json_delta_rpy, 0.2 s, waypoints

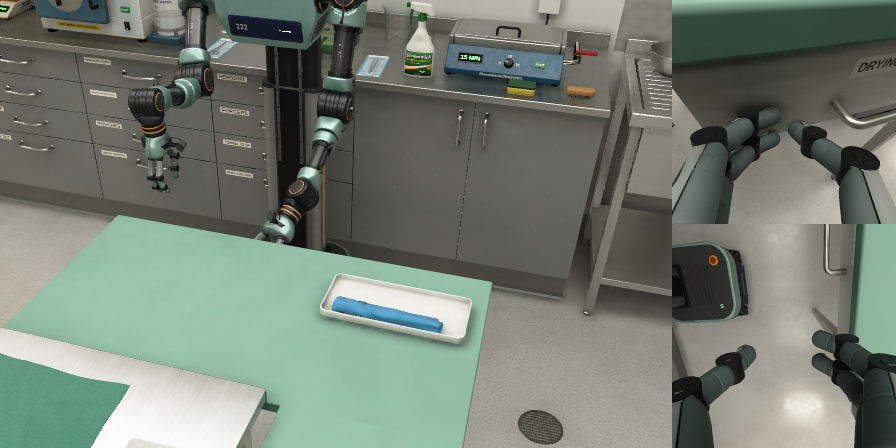R 569 -116 928, -9 9 -99, 100 -1 -9, 50, tips 0 -34 145, 12 33 146, -12 33 147. L 642 157 763, 83 -28 -47, -32 -95 0, 6, tips 0 12 146, 12 -11 147, -12 -11 147. Base. Camera 2038 790 1884, -80 -24 -55, -29 96 1

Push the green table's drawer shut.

{"right": {"position": {"x": 0.7, "y": 0.3, "z": -0.5}, "grip": 0.40, "thumb": {"thumb_x": 0.0, "thumb_y": -0.5, "thumb_z": -0.1}, "index": {"index_x": 0.0, "index_y": -0.1, "index_z": 0.1}, "middle": {"middle_x": 0.0, "middle_y": 0.5, "middle_z": 0.1}}, "left": {"position": {"x": 6.9, "y": 1.0, "z": 0.7}, "rotation": {"roll": 0.3, "pitch": 0.1, "yaw": -0.5}, "grip": 0.10, "thumb": {"thumb_x": 0.0, "thumb_y": 0.2, "thumb_z": -0.4}, "index": {"index_x": 0.0, "index_y": -10.2, "index_z": 3.4}, "middle": {"middle_x": 0.0, "middle_y": -0.5, "middle_z": -0.1}}, "base": {"forward": 0.4, "left": 0.4, "turn_left": 0.0}}
